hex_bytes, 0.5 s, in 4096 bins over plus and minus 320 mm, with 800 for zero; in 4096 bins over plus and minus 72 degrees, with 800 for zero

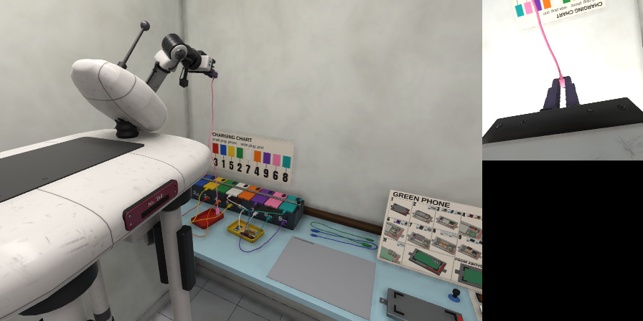R -111 26 1070, 44 37 82, -88 0 48, 11. Base. Camera 752, 1 34 94, 100 -2 0

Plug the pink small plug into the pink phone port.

8384677EA92C80D87FFFE800800800
